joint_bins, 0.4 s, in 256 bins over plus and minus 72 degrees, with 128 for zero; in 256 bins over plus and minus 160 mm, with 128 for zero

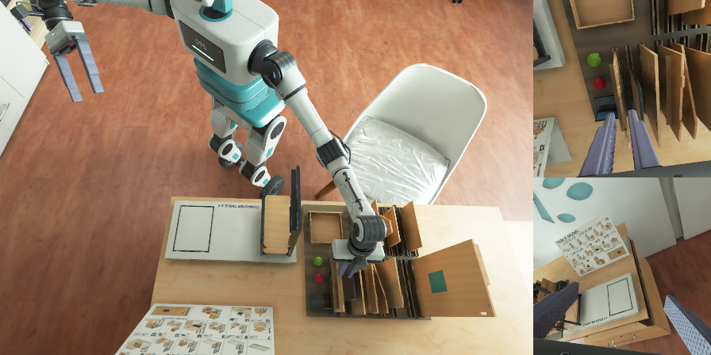R joints 99 47 -64 104 104 -71 -131, 505 -71 502, 38 65 -66, 35 -76 -55, 128. L joints 12 60 41 65 36 -100 -6, 323 774 203, 19 17 -97, -65 76 0, 19. Torso joints 380. Base. Camera 584 666 1108, -34 -29 -90, -68 74 2

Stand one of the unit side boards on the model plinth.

128 128 128 128 128 128 128 255 128 127 127 126 128 130 128 38 128 128 128 128
